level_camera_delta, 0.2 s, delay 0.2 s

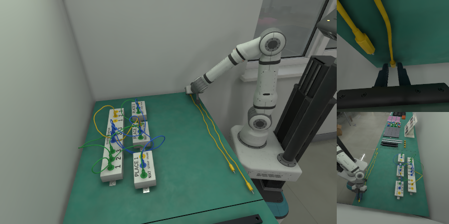R 142 603 1049, -13 67 73, -98 0 -18, 20. Base. Camera 1424, -1 59 81, 100 1 0

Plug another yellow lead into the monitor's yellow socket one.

R500505500500500500500
